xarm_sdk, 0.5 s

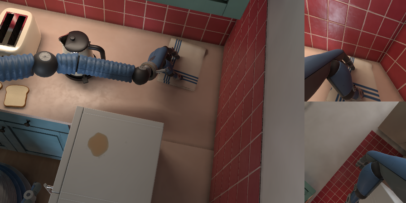R 653 -69 1369, 54 84 -4, 83 -53 16, 154, tips 26 -17 196, 37 167 199, 7 168 200, -22 168 194. L 974 795 887, 69 19 -70, 27 -96 0, 63, tips 27 -14 198, 27 -136 200, 11 -70 120, -18 -65 107. Camera 856 -199 2471, 1 44 -90, 98 17 10
right.set_servo_cartesian([653.5, -69.3, 1369.0, 105.4, -80.7, 132.0])
right.set_gripper_position(850)
right.move_thumb(26.3, -17.3, 196.4)
right.move_index(37.1, 167.0, 198.5)
right.move_middle(7.0, 167.8, 199.6)
right.move_ring(-22.1, 168.4, 193.7)
left.set_servo_cartesian([973.9, 795.1, 886.7, -179.8, -45.9, 15.3])
left.set_gripper_position(348)
left.move_thumb(26.8, -14.2, 198.0)
left.move_index(26.7, -135.7, 200.1)
left.move_middle(10.6, -70.3, 119.6)
left.move_ring(-18.4, -64.7, 106.8)

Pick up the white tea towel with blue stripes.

right.set_servo_cartesian([653.6, -69.1, 1369.0, 104.8, -80.6, 132.6])
left.set_servo_cartesian([973.4, 794.8, 885.4, -179.8, -45.9, 15.3])
left.move_thumb(26.7, -13.9, 198.0)
left.move_index(26.6, -135.1, 200.1)
left.move_middle(10.6, -70.7, 119.6)
left.move_ring(-18.1, -64.6, 106.6)
